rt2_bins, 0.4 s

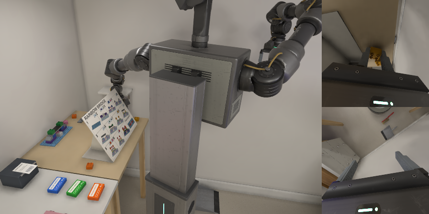R 563 -205 492, 0 0 -100, 0 100 0, 110. L 302 640 28, 0 -40 -92, 100 -1 0, 31. Base. Camera -767 -365 833, 75 49 -45, 56 -83 1

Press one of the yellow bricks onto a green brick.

0 128 128 128 128 128 128 0 95 147 156 127 129 60 252 128 128 128
